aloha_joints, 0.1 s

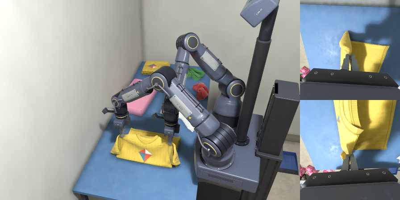R joints -30 53 19 113 -46 36 80, 308 80 144, -1 9 -100, 10 -99 -9, 3. L joints -28 63 -28 73 0 54 18, 570 107 141, -1 9 -100, 10 -99 -9, 5. Torso joints 572. Base. Camera 28 1018 1159, 30 -74 -60, -93 -36 -3
[-0.481, 1.094, -0.487, 1.275, 0.002, 0.936, 0.322, 0.04, -0.521, 0.921, 0.324, 1.971, -0.811, 0.635, 1.396, 0.03, 0.572, 0.000, 0.000, 0.000]

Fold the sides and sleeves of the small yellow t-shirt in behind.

[-0.559, 1.189, -0.540, 1.188, -0.021, 1.012, 0.411, 0.06, -0.416, 0.875, 0.314, 2.072, -0.856, 0.480, 1.357, 0.00, 0.570, 0.000, 0.000, 0.000]
